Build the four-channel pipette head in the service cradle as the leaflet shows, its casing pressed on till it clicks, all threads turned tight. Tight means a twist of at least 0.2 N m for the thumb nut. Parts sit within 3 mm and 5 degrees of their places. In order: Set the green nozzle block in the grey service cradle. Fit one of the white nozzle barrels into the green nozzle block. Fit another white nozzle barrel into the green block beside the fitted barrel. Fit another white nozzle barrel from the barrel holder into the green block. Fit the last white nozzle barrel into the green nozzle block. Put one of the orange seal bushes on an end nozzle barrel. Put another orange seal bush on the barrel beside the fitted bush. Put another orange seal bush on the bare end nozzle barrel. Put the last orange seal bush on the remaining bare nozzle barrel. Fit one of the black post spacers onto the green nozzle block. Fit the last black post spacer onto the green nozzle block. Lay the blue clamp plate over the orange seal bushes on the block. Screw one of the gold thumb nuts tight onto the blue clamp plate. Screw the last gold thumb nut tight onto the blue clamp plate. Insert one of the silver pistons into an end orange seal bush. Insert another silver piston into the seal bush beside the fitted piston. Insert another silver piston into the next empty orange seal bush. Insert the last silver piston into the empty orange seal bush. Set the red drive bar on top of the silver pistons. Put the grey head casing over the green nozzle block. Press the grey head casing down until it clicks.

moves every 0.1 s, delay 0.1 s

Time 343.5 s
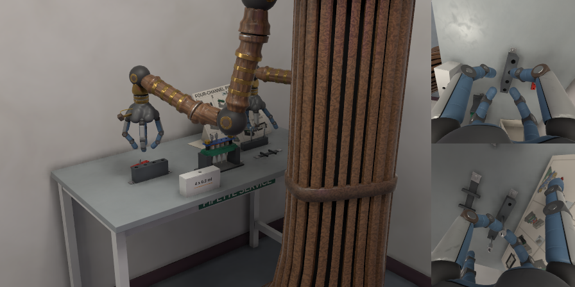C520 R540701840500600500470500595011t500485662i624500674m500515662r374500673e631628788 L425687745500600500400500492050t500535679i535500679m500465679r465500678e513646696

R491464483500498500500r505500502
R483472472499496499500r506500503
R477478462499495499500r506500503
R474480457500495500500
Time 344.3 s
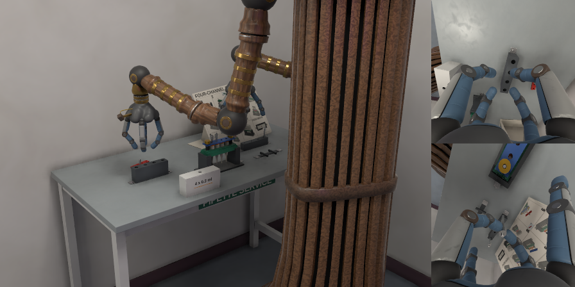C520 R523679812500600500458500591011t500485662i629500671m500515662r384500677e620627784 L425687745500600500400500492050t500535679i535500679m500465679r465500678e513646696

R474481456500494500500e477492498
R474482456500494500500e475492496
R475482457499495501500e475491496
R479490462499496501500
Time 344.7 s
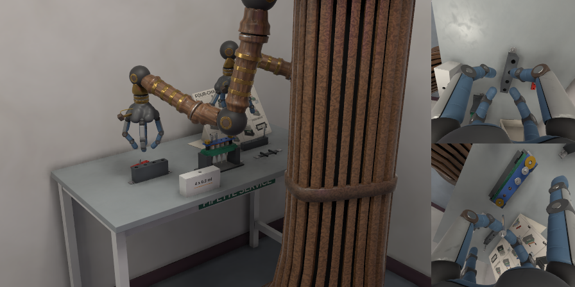C520 R511671794501600501450500587011t500485662i629500671m500515662r384500677e610624783 L425687745500600500400500492050t500535679i535500679m500465679r465500678e513646696

R484502471499496500500
R490514480
R496521490500499501500
R500519497
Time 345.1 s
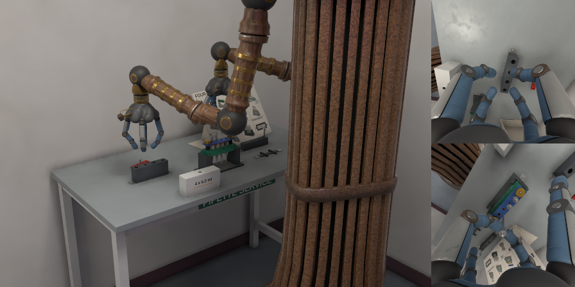C520 R504674782501600500447501585011t500485662i629500671m500515662r384500677e606624780 L425687745500600500400500492050t500535679i535500679m500465679r465500678e513646696

R502509499
hold
hold
hold
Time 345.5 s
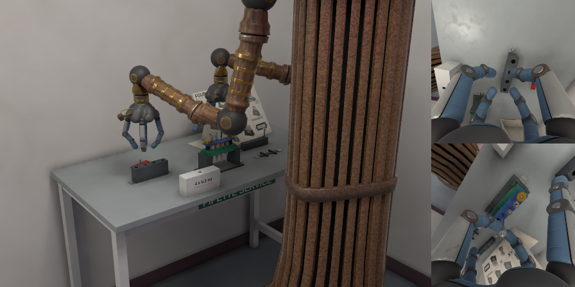C520 R504678782500600500446500584011t500485662i629500671m500515662r384500677e607625779 L425687745500600500400500492050t500535679i535500679m500465679r465500678e513646696

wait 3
R501500499
R501501499
R501503499
R501504499
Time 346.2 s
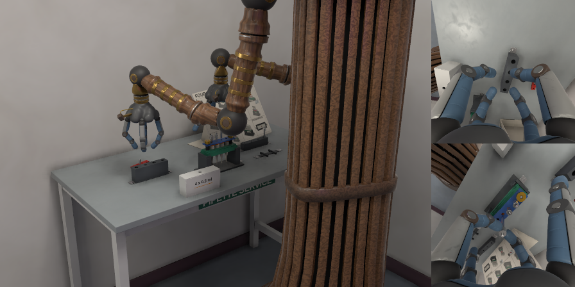C520 R503678782500600500446500584011t500485662i629500671m500515662r384500677e607625779 L425687745500600500400500492050t500535679i535500679m500465679r465500678e513646696

R501505499
R501505499
R502505499
R502504499
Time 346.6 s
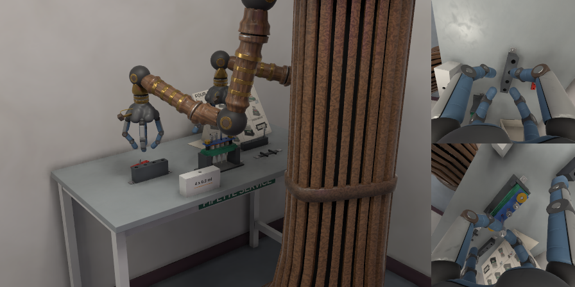C520 R503681782500600500446500584011t500485662i629500671m500515662r384500677e607625778 L425687745500600500400500492050t500535679i535500679m500465679r465500678e513646696

R502504499
R501504499
R501503499
hold
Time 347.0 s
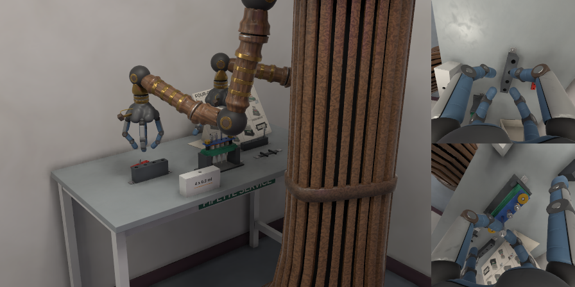C520 R503683782500600500446500584011t500485662i629500671m500515662r384500677e607626778 L425687745500600500400500492050t500535679i535500679m500465679r465500678e513646696

hold
hold
R502509499t500507495m500490494
R501519499
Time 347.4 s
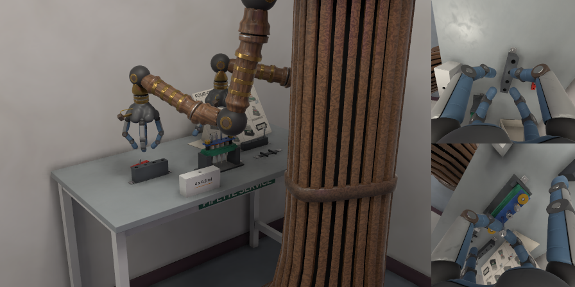C520 R503685782500600500447500585011t500485662i629500671m500515662r384500677e607626777 L425687745500600500400500492050t500535679i535500679m500465679r465500678e513646696

R501522499
R501517499
R502509499
hold
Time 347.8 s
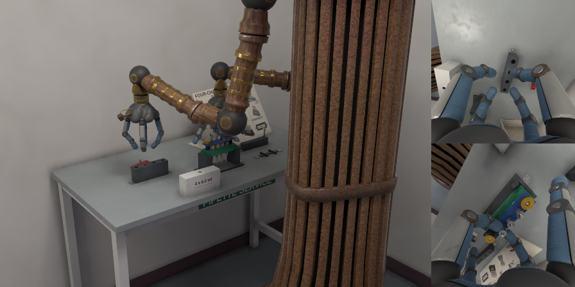C520 R503693782500600500446500584011t500485662i629500671m500515662r384500677e608627776 L425687745500600500400500492050t500535679i535500679m500465679r465500678e513646696

hold
R501499499
Rt500505496m500492495
R501499499500499500500t500502499m500497499
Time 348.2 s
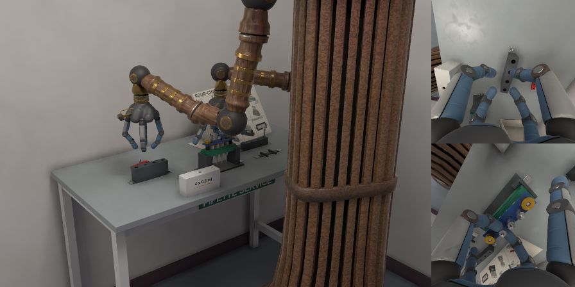C520 R503693782500600500446500584011t500485662i629500671m500515662r384500677e608627776 L425687745500600500400500492050t500535679i535500679m500465679r465500678e513646696

Rt500499500m500501500
Rt500499500
Rt500498499m500502499
Rt500498499m500502499
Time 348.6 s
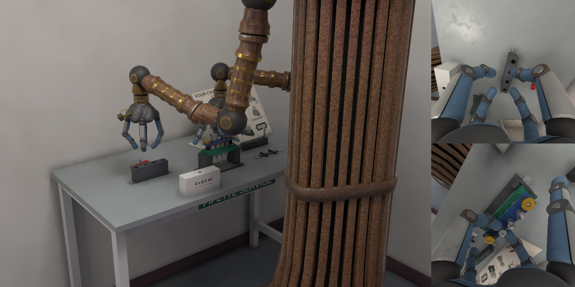C520 R503693782500600500446500584015t500483662i629500671m500517663r384500677e608627776 L425687745500600500400500492050t500535679i535500679m500465679r465500678e513646696

R501497500t500494500i503500498m500506500r494500497
R502486500i508500494r483500491
R503475502i511500492r480500488e498494509
R508472509500501500500i510500492r481500487
